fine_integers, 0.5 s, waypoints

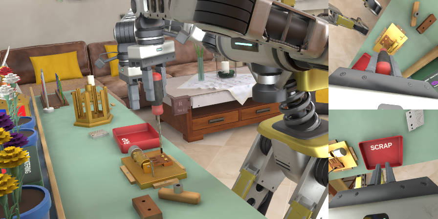R 347 -222 116, 0 0 -100, -2 -100 0, 13. L 351 -19 186, 0 0 -100, 91 41 0, 29. Base. Camera 648 797 388, -35 -90 -27, -92 38 -9
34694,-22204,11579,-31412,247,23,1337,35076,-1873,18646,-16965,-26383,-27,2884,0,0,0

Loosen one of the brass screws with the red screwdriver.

34689,-22185,11621,-31407,247,19,1337,34931,-2099,17441,-16943,-26412,1,1882,-20,-1,0
